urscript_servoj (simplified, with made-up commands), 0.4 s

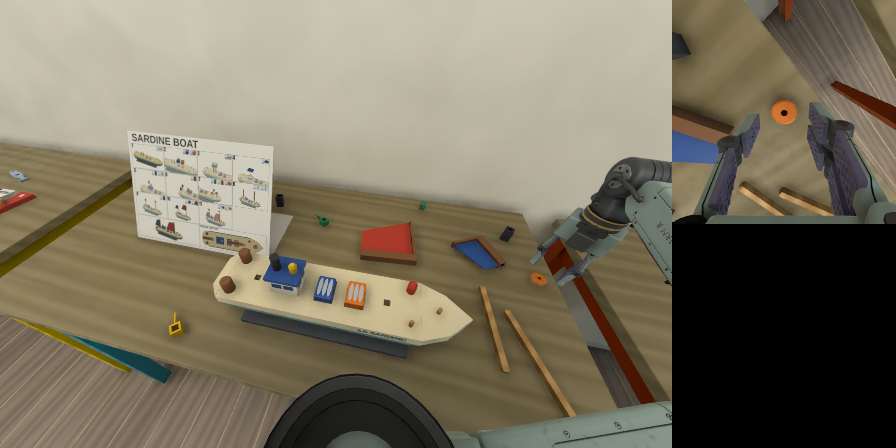R joints 79 99 -88 72 -82 94 35, 680 -416 859, 0 1 -100, -67 -75 -1, 52. Torso joints 600. Base. Head 12 44. Camera 236 17 1333, 70 15 -70, 21 -98 0
servoj([1.3829, 1.7223, -1.5412, 1.2627, -1.4252, 1.6449, 0.6178])
rq_move(145)
set_torso([0.600])
set_base([0.000, 0.000, 0.0000])
set_head([0.2114, 0.7694])

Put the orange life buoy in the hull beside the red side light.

servoj([1.3905, 1.7144, -1.5466, 1.2793, -1.4341, 1.6309, 0.6258])
